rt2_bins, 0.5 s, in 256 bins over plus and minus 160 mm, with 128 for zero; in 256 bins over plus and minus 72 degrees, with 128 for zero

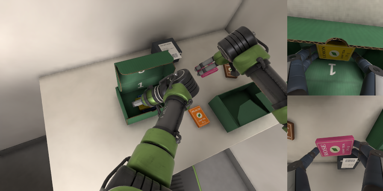R 504 -178 128, 28 9 -96, -31 95 0, 82, tips 0 -49 145, 12 50 146, -12 50 146. L 425 99 39, 34 6 -94, -19 98 0, 85, tips 0 51 145, 12 -52 147, -12 -51 147. Base. Camera 146 202 636, 45 -14 -88, -18 -98 6

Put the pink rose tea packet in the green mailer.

0 128 128 128 128 128 128 118 128 128 128 128 128 128 128 128 128 128 128 128 128 128 128 59 128 134 128 128 124 128 128 125 128 128 128 128
